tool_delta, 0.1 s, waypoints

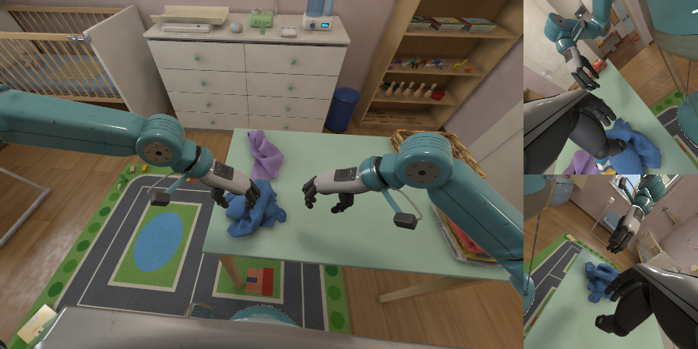R 145 423 235, -1 100 1, -92 -1 39, 39, tips 13 18 123, 23 73 126, 4 70 125. L -60 423 238, 1 100 0, -100 1 -2, 37, tips 14 -20 124, 21 -73 125, 4 -72 125. Base. Camera 1375, 0 79 61, 100 0 0

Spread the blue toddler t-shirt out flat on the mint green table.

R500508502500500508505t500498500i499503499m500504500 L499502502499500499504t500502500i500499500m500499500 B500501500
